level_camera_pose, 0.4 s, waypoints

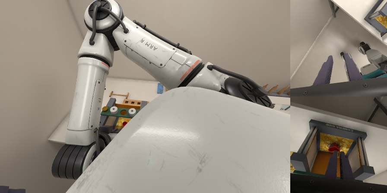R -124 434 193, 3 82 58, -100 0 4, 8. L -285 290 -25, 0 100 0, 80 0 60, 35. Base. Head -57 46. Camera 558, 0 72 69, 100 0 0
R469608298503582558400500504008 L429573244500600500580500560035 B500500500 E500500

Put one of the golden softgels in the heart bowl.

R471619313502582557400500504007
